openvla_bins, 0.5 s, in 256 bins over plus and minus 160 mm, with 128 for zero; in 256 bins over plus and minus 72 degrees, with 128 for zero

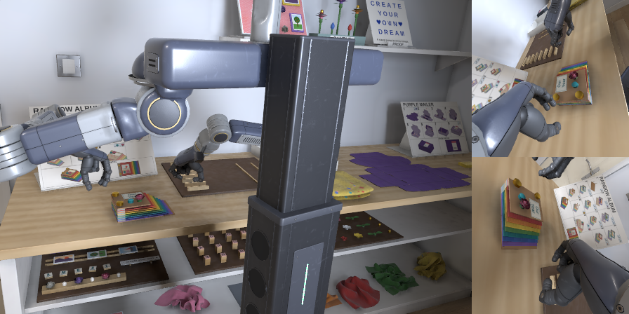R -157 79 1277, 3 82 57, -96 -14 25, 22, tips 16 21 106, 17 73 107, 6 44 74, -10 40 66, -22 39 59. L -413 79 1147, -6 95 31, -55 23 -80, 31, tips 15 -23 125, 24 -70 126, 6 -70 125, -10 -41 66, -21 -40 58. Base. Camera 556, 6 -95 -30

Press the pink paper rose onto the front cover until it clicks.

128 128 128 128 128 128 60 128 128 128 128 128 128 128 128 128 128 128 128 128 128 128 121 128 127 128 128 128 83 128 128 128 128 128 128 128 128 128 128 128 128 128 129 129 128 128 128
